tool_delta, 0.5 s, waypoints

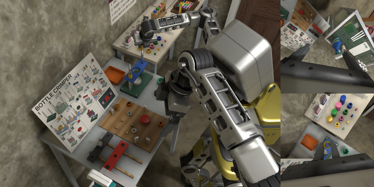R 9 918 1077, -13 88 45, 97 0 26, 21. L 59 603 415, -29 96 0, 3 1 -100, 110. Base. Camera 1953, 0 78 63, 100 0 0

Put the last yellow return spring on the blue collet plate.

R477500544500500500489 L500500500 B500500500
